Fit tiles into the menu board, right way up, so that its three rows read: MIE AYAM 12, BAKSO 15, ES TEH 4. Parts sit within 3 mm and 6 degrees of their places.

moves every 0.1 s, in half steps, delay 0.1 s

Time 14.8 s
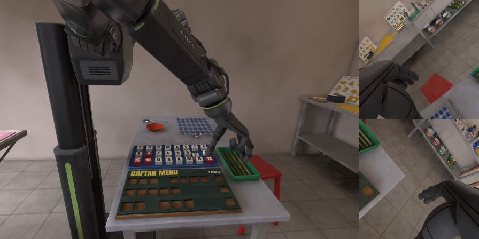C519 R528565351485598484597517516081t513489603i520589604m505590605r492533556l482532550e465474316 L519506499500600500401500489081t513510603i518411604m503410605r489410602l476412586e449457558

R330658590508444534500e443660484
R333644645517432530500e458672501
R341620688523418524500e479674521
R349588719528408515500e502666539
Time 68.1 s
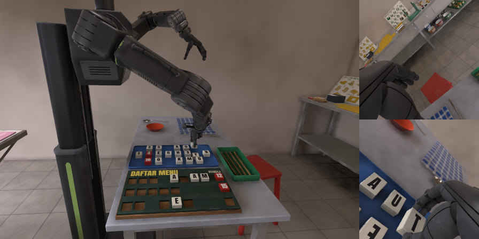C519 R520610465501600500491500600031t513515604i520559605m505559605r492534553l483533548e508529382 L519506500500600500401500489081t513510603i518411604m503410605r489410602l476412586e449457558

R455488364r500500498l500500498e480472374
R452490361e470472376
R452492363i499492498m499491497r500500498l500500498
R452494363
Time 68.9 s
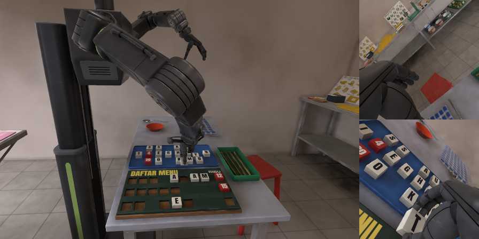C519 R507607420501600501491499600031t513515604i520558605m505558605r492534548l482533544e497519342 L519506500500600500401500489081t513510603i518411604m503410605r489410602l476412586e449457558

R455500364
R455502364
R453502365
R453504365
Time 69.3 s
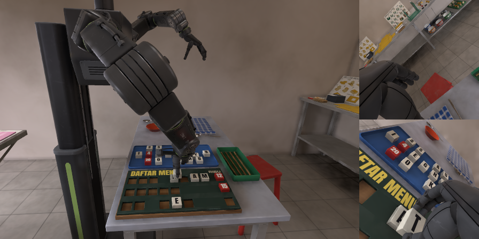C519 R500607397501600501491499600031t513515604i520558605m505558605r492535548l482534544e484513327 L519506500500600500401500489081t513510603i518411604m503410605r489410602l476412586e449457558

R454504366
R460506379
R467506398
R479506435
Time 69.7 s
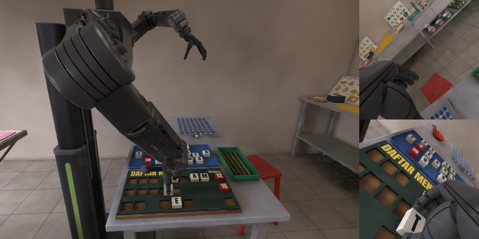C519 R493608376500600501491499600031t513515604i520558605m505558605r492535548l482534544e468508317 L519506499500600500401500489081t513510603i518411604m503410605r489410602l476412586e449457558

R489504468
R495502489
hold
hold
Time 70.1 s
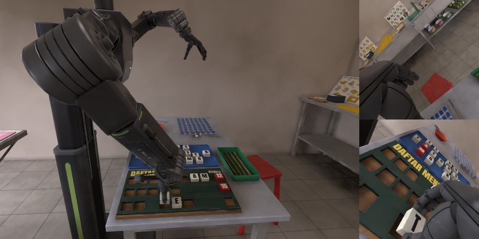C519 R491609370500600501491500600031t513515604i520558605m505558605r492535548l482534544e464506315 L519506500500600500401500489081t513510603i518411604m503410605r489410602l476412586e450457558

hold
R498498501
hold
R497498504
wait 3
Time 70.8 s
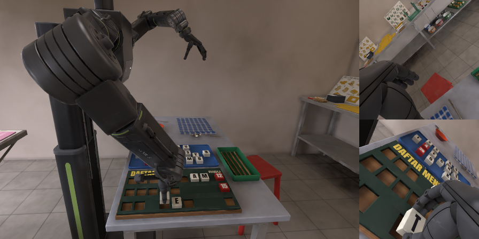C519 R491609370500600500491500600031t513515604i520558605m505558605r492535548l482534544e464506315 L519506500500600500401500489081t513510603i518411604m503410605r489410602l476412586e450457558

hold
R499510503500498500500
R499522503
R499528503
R498526501e518514509
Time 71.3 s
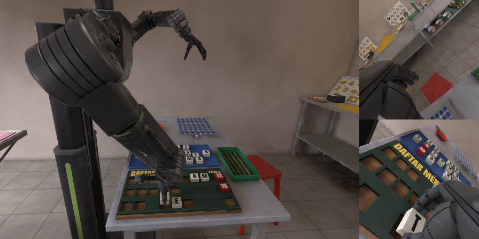C519 R491610370500600500490500599031t513515604i520558605m505558605r492535548l482534544e465507316 L519506500500600500401500489081t513510603i518411604m503410605r489410602l476412586e450457558

R498520501
R498516501
hold
hold
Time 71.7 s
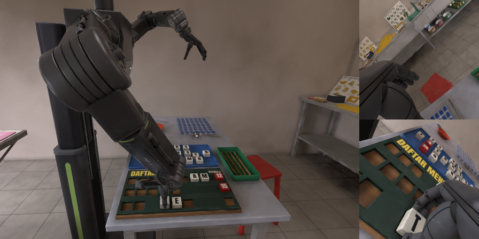C519 R491614370500600500490500599031t513515604i520558605m505558605r492535548l482534544e467510317 L519506500500600500401500489081t513510603i518411604m503410605r489410602l476412586e450457558

hold
R498500501
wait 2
Rt501509499i500496499m500496499
R498498501500498500500t501500500i500499500m500499500
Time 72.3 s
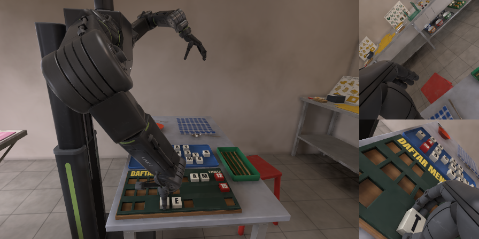C519 R491615371500600500490500599031t513515604i520558605m505558605r492535548l482534544e468510317 L519506500500600500401500489081t513510603i518411604m503410605r489410602l476412586e450457558

Rt500499500i500501500m500501500
R498494501t500499500i500502500m500502500
R498480501t500499500i500503500m500503500
R498466505500502500500t500498500i500503500m500503500
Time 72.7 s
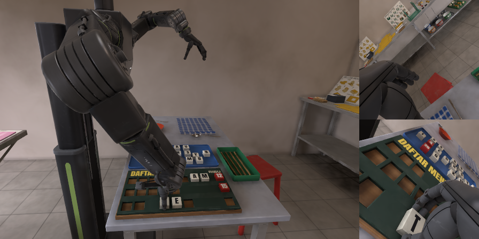C519 R491615371500600500489500599035t513512605i520560606m505560606r492535548l482534544e468510317 L519506500500600500401500489081t513510603i518411604m503410605r489410602l476412586e450457558

R495464527t499493500i500510500m500510500r500500502l500500501
R490474556t499494500r500499503l500499504
R484482595500502500500t499497500
R481488623r500500505
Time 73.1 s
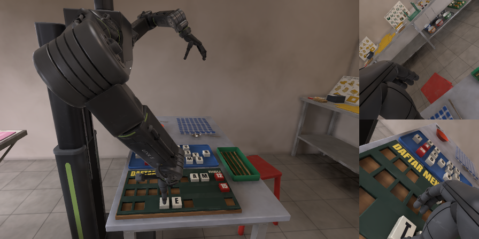C519 R490610374500600500490500599049t513507605i520569606m505569606r492534550l482533545e467508316 L519506499500600500401500489081t513510603i518411604m503410605r489410602l476412586e450457558

R480490639t500501500
R478492645l500500501e564550549
R477492647502502499500r500500502l500500501
R476494646502504499500l500500501
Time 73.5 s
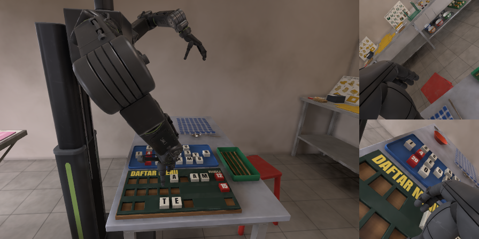C519 R487609395500600500490500599051t512507605i520571606m505571606r492534554l482533548e477512322 L519506500500600500401500489081t513510603i518411604m503410605r489410602l476412586e450457558

R476498646l501500502
R478500645500506500500
R479502647l500500501
R479502647
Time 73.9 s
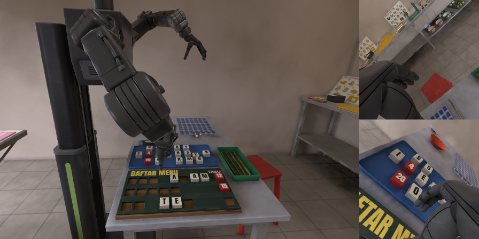C519 R483608419500600500491500600051t513507605i520571606m505571606r492534555l482532550e482527333 L519506500500600500401500489081t513510603i518411604m503410605r489410602l476412586e450457558

R478504645
R478506645502502499500
R477508643502504499500
R476510641
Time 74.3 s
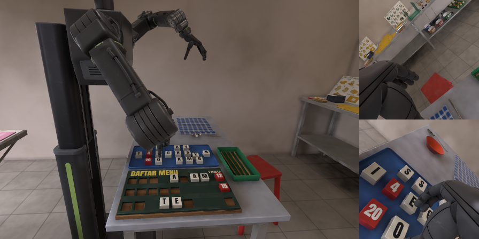C519 R480609443499600500492500600051t513507605i520571606m505571606r492534555l482532550e485542350 L519506500500600500401500489081t513510603i518411604m503410605r489410602l476412586e450457558

R479512629e503550619
R481514607e502536604
R489510568
R494504532
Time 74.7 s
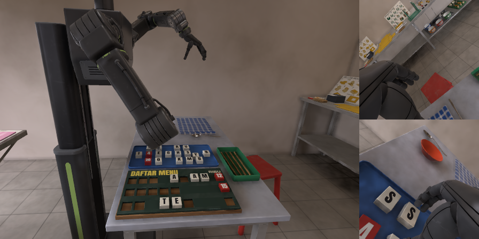C519 R476611465499600500494500600051t513507605i520571606m505571606r492534555l482532550e485552370 L519506500500600500401500489081t513510603i518411604m503410605r489410602l476412586e450457558

hold
R497500499
hold
hold
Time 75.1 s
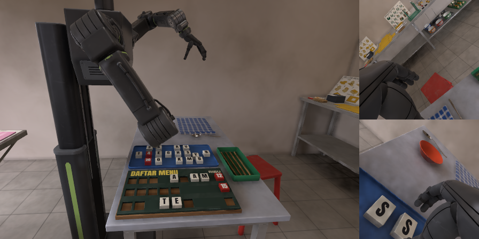C519 R475612470499600500494500600051t513507605i520571606m505571606r492534555l482532550e485553374 L519506500500600500401500489081t513510603i518411604m503410605r489410602l476412586e450457558

hold
hold
R500500496
hold
